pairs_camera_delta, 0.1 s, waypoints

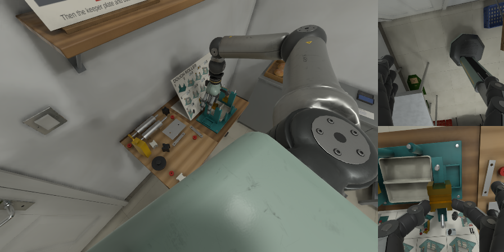R 141 -139 812, 5 60 80, -64 63 -44, 26, tips 0 -23 144, 23 78 145, 0 21 146, -23 78 145. L -521 231 75, 1 55 84, 81 -50 31, 126, tips 0 76 145, 23 -74 147, 0 -74 147, -23 -74 147. Base. Head -36 56. Camera 768, 0 -55 -83

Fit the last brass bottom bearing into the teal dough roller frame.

R: position x=+0 y=+17 z=+24 rotation rx=+0.4 ry=-0.3 rz=+0.2 grip=-15 thumb thumb_x=+0 thumb_y=+23 thumb_z=-10 index index_x=+0 index_y=+1 index_z=+0 middle middle_x=+0 middle_y=-35 middle_z=-17 ring ring_x=+0 ring_y=+0 ring_z=+0 | L: position x=+0 y=+1 z=+0 rotation rx=+0.7 ry=+0.0 rz=-0.1 | base forward=+0 left=+0 turn_left=+0.0 | head pan=+0.2 tilt=+0.0
